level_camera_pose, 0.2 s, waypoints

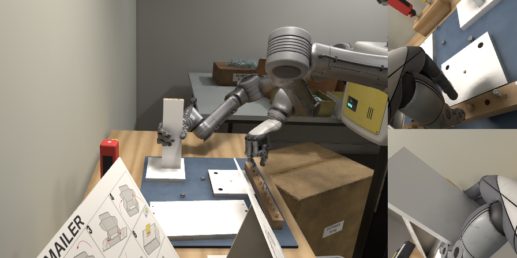R -37 436 1090, 27 4 -96, -96 1 -27, 22, tips 15 28 131, 25 71 132, 7 60 133, -10 69 129. L 240 503 1067, 9 97 -23, 93 0 37, 7, tips 16 -34 134, 17 -67 135, 6 -48 80, -11 -44 71. Base. Camera 590, 2 35 94, 100 -6 0
R491609522527504404404501473022t500500500i500500500m500500500r500500500 L560626517509597477593500537007t500500500i500500500m500500500r500500500 B500500500

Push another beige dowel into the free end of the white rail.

R491609523527503404404501473007t493538485i499486497m499494497r500495499 L560626516509597477593500537007t500500499i499500500r500500501
